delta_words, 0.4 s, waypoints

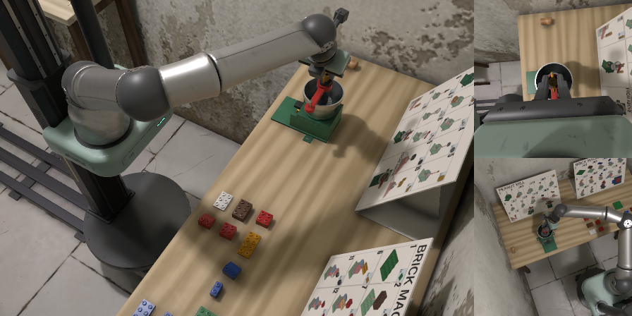R 199 783 810, 26 87 41, 86 -1 -52, 17. Camera 1765, -2 82 58, 100 3 0

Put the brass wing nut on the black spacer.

R right 1 down 1 near 1 open 15
